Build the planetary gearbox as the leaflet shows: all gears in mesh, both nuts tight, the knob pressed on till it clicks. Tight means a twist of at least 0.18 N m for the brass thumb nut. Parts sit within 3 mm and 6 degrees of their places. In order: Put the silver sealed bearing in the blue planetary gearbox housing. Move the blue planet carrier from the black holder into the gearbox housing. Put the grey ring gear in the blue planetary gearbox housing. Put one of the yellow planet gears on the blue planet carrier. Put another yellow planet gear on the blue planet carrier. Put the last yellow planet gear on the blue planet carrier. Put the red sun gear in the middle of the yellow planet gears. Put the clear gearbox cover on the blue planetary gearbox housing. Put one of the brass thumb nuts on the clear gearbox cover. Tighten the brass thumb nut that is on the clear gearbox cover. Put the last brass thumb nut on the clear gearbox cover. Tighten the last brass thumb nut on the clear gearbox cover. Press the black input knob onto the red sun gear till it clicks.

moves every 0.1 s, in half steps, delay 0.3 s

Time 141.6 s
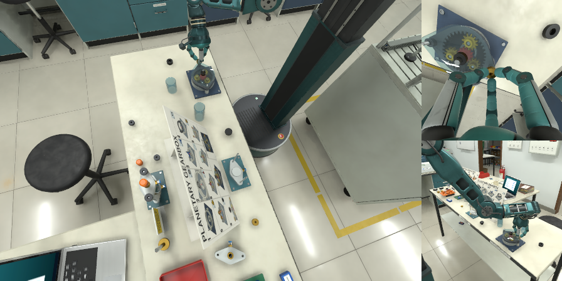C567 R497672428500600501498499600014t500484653i513508652m487507652e561605435

R500512497499614501500
R500512497499612501500
R499512499500610503500
R497510497500588503500
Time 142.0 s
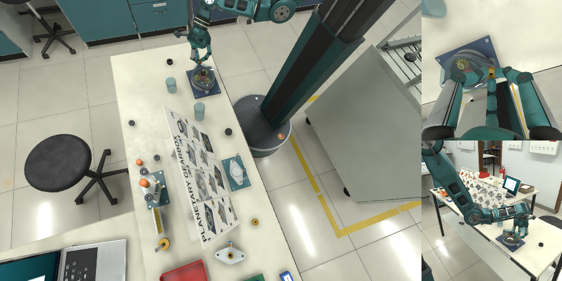C567 R498672428501600500570500571014t500485652i513508652m487508652e574612432

R497510497500548503500
hold
Ri500500501
hold
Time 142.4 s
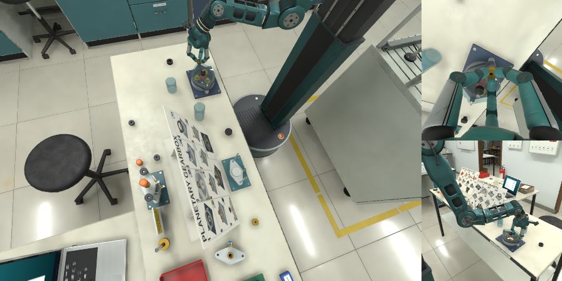C567 R498672428500600500598500520014t500485652i513508652m487508652e580614429

R497506497
R497498497m499500502
R497494497500482500500
R499494499500442500500
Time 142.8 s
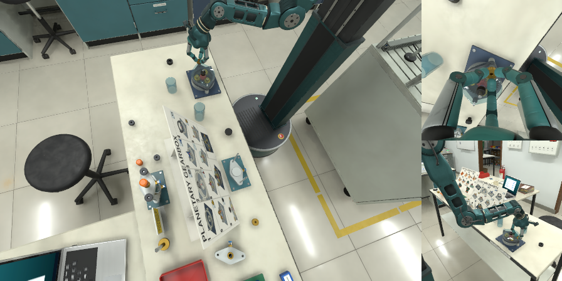C567 R498672428500600500598500520014t500485652i513508653m487508652e581614429

R500496500499408501500m500500499
R499498501499392501500
R499498501499390501500i500500499m501500499
R497500500499388501500
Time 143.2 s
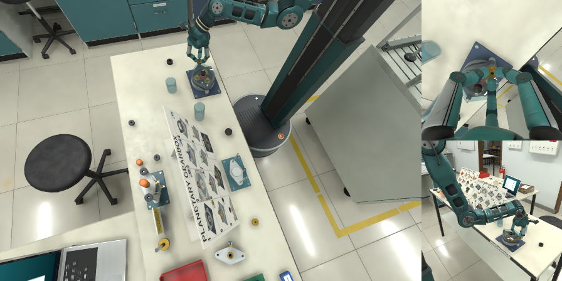C567 R498672427501600500585499553015t500485653i513508653m486508654e578613430

R497500500500388500500
R497500500500388500500
R499500501500388500500
R500498500500388500500
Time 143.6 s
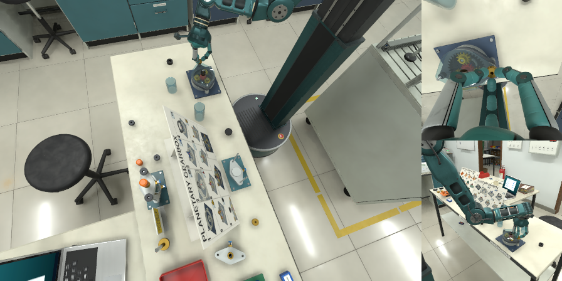C567 R497671427499600500521500598014t500485653i513508652m487508653e566608434

R500502500501406499500
R499510499501446499500
R500516500500498500500
R500514500500556500500
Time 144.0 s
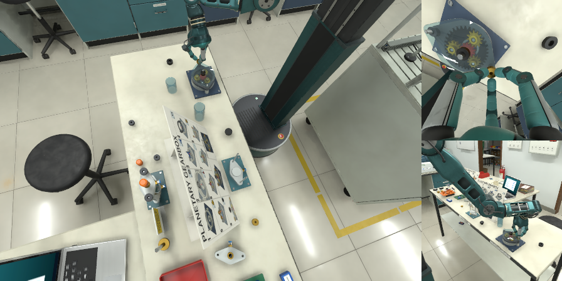C567 R497672428499600500448500585014t500485653i513508652m487508653e553600435

R500512500500596500500
R499512499500612500500
R499512499500616500500
R499512499499616501500
